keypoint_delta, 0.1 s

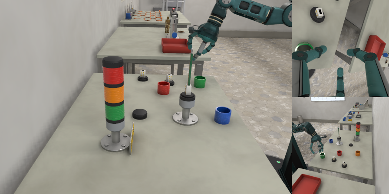R 234 279 1106, -31 82 47, 24 -42 88, 66, tips 0 -48 152, 24 14 152, -42 24 152. Base. Camera 424, 1 42 91, 100 -2 0

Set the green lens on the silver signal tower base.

R510508492505503508476480511t500499500i500500500m500500500
